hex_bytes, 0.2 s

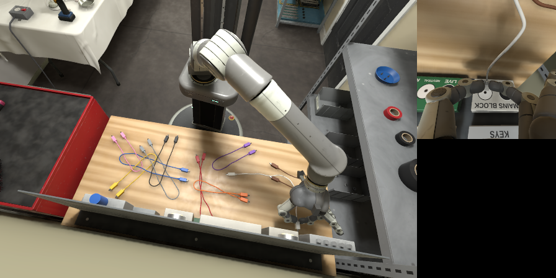R 333 756 72, -3 87 -49, 99 -3 -11, 6, tips 0 -15 156, 30 125 157, 0 14 160, -30 126 155. Base. Camera 1666, 3 89 46, 100 -3 0

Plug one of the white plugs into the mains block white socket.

7BF8088277F67EF804FFF800800800800800800800800800800800800800800800
